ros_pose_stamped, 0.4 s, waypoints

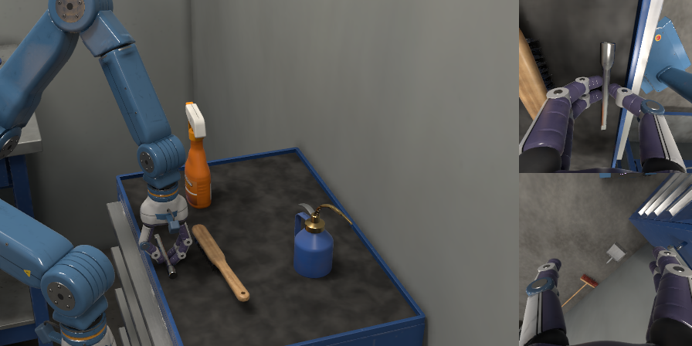R 660 -225 1114, 0 0 -100, 0 100 0, 126, tips 0 -75 146, 12 74 147, -12 74 147. L 453 292 976, 0 -1 -100, -71 -70 1, 7, tips 0 12 145, 12 -12 146, -12 -12 146. Camera 1246 -903 2034, -38 77 -52, 90 44 1
right_pose: {position: {x: 0.6604, y: -0.2246, z: 1.1144}, orientation: {x: 0.000, y: -1.000, z: 0.000, w: 0.002}}
right_gripper: {position: 0.1261}
right_thumb: {thumb_x: 0.0000, thumb_y: -0.0749, thumb_z: 0.1456}
right_index: {index_x: 0.0115, index_y: 0.0736, index_z: 0.1467}
right_middle: {middle_x: -0.0115, middle_y: 0.0736, middle_z: 0.1467}
left_pose: {position: {x: 0.4535, y: 0.2917, z: 0.9762}, orientation: {x: 0.923, y: -0.384, z: 0.000, w: 0.004}}
left_gripper: {position: 0.0069}
left_thumb: {thumb_x: 0.0000, thumb_y: 0.0122, thumb_z: 0.1448}
left_index: {index_x: 0.0115, index_y: -0.0119, index_z: 0.1459}
left_middle: {middle_x: -0.0115, middle_y: -0.0117, middle_z: 0.1460}

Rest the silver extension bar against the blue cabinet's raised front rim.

right_pose: {position: {x: 0.6603, y: -0.2251, z: 1.1143}, orientation: {x: 0.000, y: -1.000, z: 0.000, w: 0.001}}
left_pose: {position: {x: 0.4530, y: 0.2912, z: 0.9761}, orientation: {x: 0.923, y: -0.384, z: 0.000, w: 0.004}}
left_gripper: {position: 0.0110}
left_thumb: {thumb_x: 0.0000, thumb_y: 0.0149, thumb_z: 0.1447}
left_index: {index_x: 0.0115, index_y: -0.0130, index_z: 0.1458}
left_middle: {middle_x: -0.0115, middle_y: -0.0127, middle_z: 0.1458}
